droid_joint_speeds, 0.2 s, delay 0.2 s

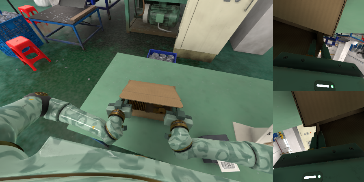R joints 43 39 -98 126 -1 -110 137, 406 -130 128, 94 0 -34, 2 100 8, 3. L joints 49 38 -105 126 5 -118 147, 402 136 127, 94 3 -33, -6 99 -9, 18. Torso joints 382. Base. Head 11 54. Camera 122 15 608, 57 11 -81, 20 -98 0

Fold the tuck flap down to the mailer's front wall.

[0.00, -0.01, -0.01, -0.03, -0.01, 0.02, 0.01, 0.97, 0.54, 0.44, -1.05, 0.03, -1.24, 0.65, -0.19, 0.79, 0.007, 0.000, 0.000, 0.00, 0.00, 0.00]
